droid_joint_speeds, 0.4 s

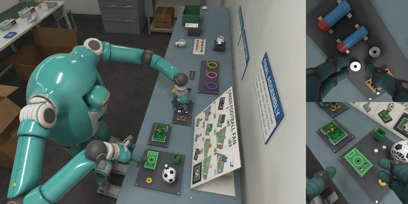R joints 24 71 -5 133 -100 67 -88, 408 -215 152, 41 50 -77, 77 -64 -1, 68, tips 0 -43 146, 12 42 146, -12 42 146. L joints 69 41 -49 80 -113 96 6, 540 175 28, 0 0 -100, 77 -64 0, 25, tips 0 21 146, 12 -20 147, -12 -21 147. Torso joints 470. Base. Camera 618 -634 936, -20 67 -72, 97 23 -6

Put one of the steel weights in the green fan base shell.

[0.00, 0.00, 0.00, 0.00, 0.00, 0.00, 0.00, 0.46, 0.000, 0.000, 0.000, 0.000, 0.000, 0.000, 0.000, 0.000, 0.000, 0.00, 0.00, 0.00, 0.00, 0.00, 0.00, 0.00, 0.91, 0.000, -0.018, -0.002, 0.000, 0.015, -0.001, 0.000, 0.019, -0.001, 0.000, 0.000, 0.000, 0.000]
